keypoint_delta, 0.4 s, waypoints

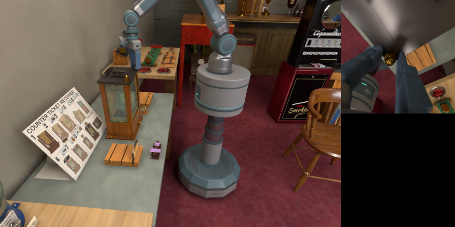R -202 381 1144, 0 100 0, -58 0 81, 35. Base. Camera 743, 1 52 85, 100 -2 0

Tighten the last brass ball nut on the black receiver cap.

R494500490522501534478501465 B500500500
